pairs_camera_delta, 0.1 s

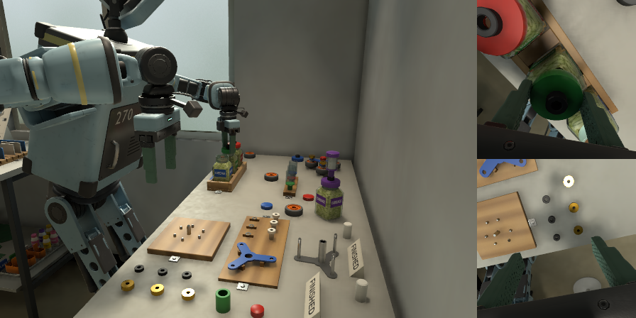R -158 22 728, 0 96 29, -24 29 -93, 80. L -40 -43 1423, 0 96 28, 45 25 -86, 57. Base. Camera 494, 0 -96 -28

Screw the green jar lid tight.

R: position x=+0 y=+0 z=+0 | L: rotation rx=+0.0 ry=+5.9 rz=+1.7 grip=-6 | base forward=+0 left=+0 turn_left=+0.0
